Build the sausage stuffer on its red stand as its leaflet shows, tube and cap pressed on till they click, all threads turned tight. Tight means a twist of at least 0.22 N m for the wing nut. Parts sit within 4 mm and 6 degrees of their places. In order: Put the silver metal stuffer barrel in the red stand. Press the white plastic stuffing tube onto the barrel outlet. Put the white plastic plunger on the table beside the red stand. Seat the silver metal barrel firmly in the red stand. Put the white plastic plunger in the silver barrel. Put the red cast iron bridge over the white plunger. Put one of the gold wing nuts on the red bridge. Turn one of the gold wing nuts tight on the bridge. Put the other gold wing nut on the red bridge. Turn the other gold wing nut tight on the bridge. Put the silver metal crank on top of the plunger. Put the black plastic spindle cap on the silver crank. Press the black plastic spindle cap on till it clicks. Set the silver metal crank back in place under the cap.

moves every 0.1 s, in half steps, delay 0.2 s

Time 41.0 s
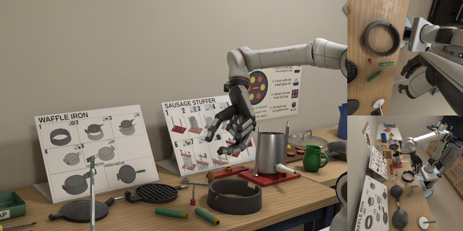C514 R538612627433558453574558467032t522540677i534593677m509593678r486557594l470555585e633541594

R416474440469508496500
R416474440470508498500
R418472440471508497500
R418474440471508497500
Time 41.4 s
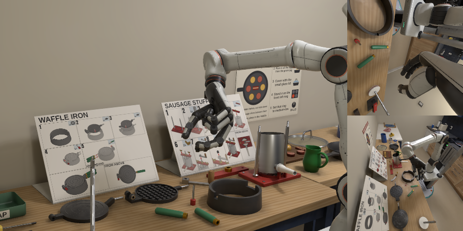C514 R519607613433551446575545451032t522540677i534593677m509593678r486557594l470555585e621544600

R418474440471508497500
R418476440474508498500
R418476440476508498500
R417476438476508498500
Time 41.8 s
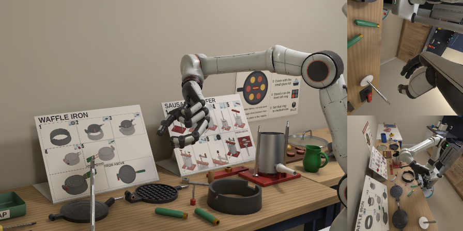C514 R498600598432542440573528438032t522540677i534593677m509593678r486557594l470555585e606550605

R418478440476508498500
R418480440477508500500
R418482440478508499500
R417486438481508500500
